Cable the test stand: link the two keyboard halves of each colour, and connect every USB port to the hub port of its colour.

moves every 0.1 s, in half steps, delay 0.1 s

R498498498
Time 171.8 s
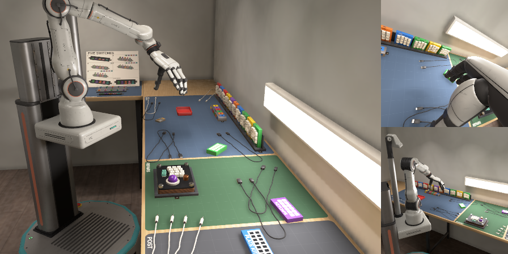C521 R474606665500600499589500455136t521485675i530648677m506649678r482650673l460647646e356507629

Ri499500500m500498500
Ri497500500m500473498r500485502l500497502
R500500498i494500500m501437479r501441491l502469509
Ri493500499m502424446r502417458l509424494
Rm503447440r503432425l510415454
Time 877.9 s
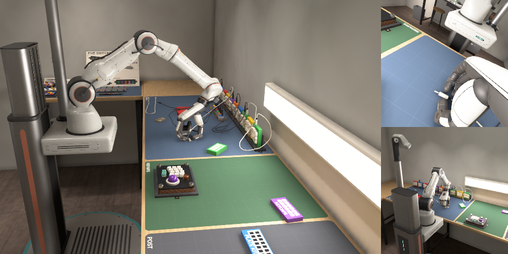C521 R499668641505598480402501478008t524545655i525588657m509562605r486557594l470555584e447546636

hold
hold
R498500498i499500500
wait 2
Rt500503500i500498500
Rt500505500i501495500
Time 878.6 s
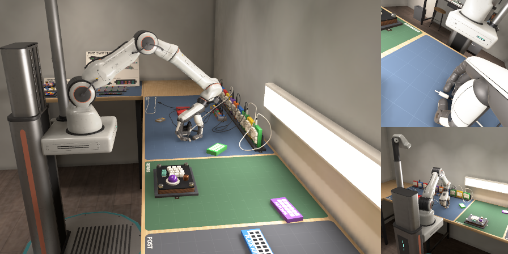C521 R499668641506598480403501477008t524545654i525588656m509562605r486557594l470555584e447546637

hold
Rt500503500i501495500
Rt500502500i500496500
Rt500502500i500496500
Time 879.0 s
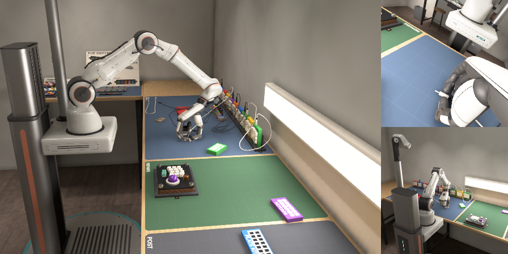C521 R499668641506598480403501477001t525550654i526583656m509562605r486557594l470555584e447546637

Rt500503500i500496500
Rt500503500i501496500
Rt500504500i501495500
Rt500500499i500499499
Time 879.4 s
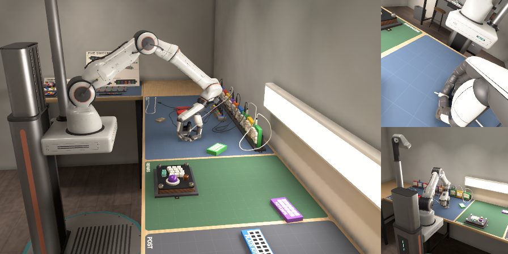C521 R499668641506598480403501477000t525553654i526578657m509562605r486557594l470555584e447546637

Rt500502499i500498498m500500497r500500497l500501498
Rm500499495r500500496l500500496
Rt500504499i500497499r500500496l501500496
R498498498m500500496r500500496l501501497
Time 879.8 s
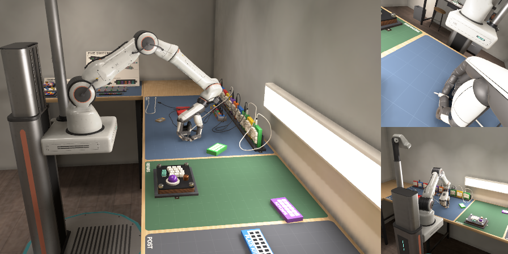C521 R499668641506598480403501477000t525553654i526578656m509562602r486557591l470556582e447546637

Rm500501496r500501497l500501497
Rr499501497l500501498
Rr499502498
hold
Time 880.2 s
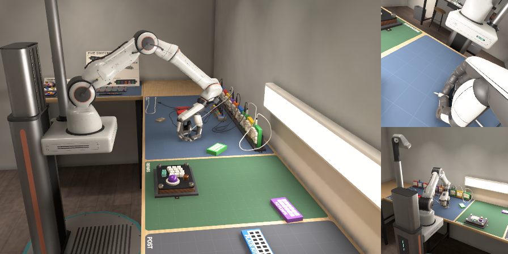C521 R499668641506598480403501477000t524554654i526578656m509562597r486558587l470557578e447546637

hold
R498500498
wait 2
R498494498m500500501r500500501l500500501
R498486498m500500502r500499502
R500478498i501496498m500500503r500499502l501499502
R500470500t501504499
